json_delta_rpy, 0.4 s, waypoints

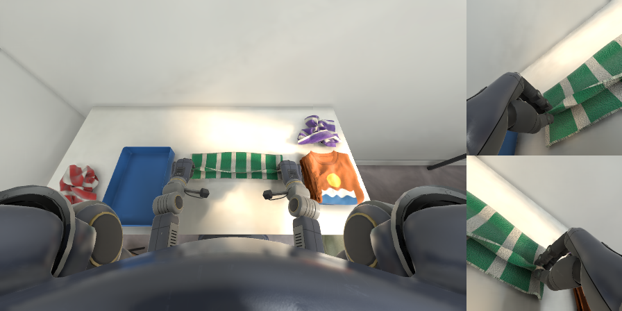R 359 -205 32, 38 -1 -93, 92 -6 38, 0, tips 16 37 125, 23 52 126, 5 52 126, -12 47 122, -28 49 109. L 367 181 31, 37 0 -93, -93 -1 -37, 1, tips 14 -37 126, 20 -53 126, 3 -53 127, -13 -47 122, -28 -49 109. Base. Head 0 62. Camera 95 0 666, 47 0 -88, 0 -100 0

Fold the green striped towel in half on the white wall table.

{"right": {"position": {"x": -3.9, "y": 0.0, "z": 1.6}, "grip": 0.43, "thumb": {"thumb_x": -0.4, "thumb_y": -20.5, "thumb_z": -0.5}, "index": {"index_x": -1.4, "index_y": 24.8, "index_z": -0.8}, "middle": {"middle_x": -0.3, "middle_y": 24.1, "middle_z": -0.8}, "ring": {"ring_x": -0.8, "ring_y": 26.1, "ring_z": 0.2}, "little": {"little_x": -1.4, "little_y": 27.7, "little_z": 0.6}}, "left": {"position": {"x": -1.3, "y": 0.0, "z": 1.6}, "rotation": {"roll": 0.0, "pitch": -0.5, "yaw": 0.0}, "grip": 0.42, "thumb": {"thumb_x": 0.5, "thumb_y": 20.9, "thumb_z": -1.2}, "index": {"index_x": 1.1, "index_y": -22.8, "index_z": 0.2}, "middle": {"middle_x": 1.1, "middle_y": -22.1, "middle_z": -1.4}, "ring": {"ring_x": -0.3, "ring_y": -25.6, "ring_z": 0.2}, "little": {"little_x": -0.7, "little_y": -27.6, "little_z": 0.2}}, "base": {"forward": 0.1, "left": 0.0, "turn_left": 0.0}}
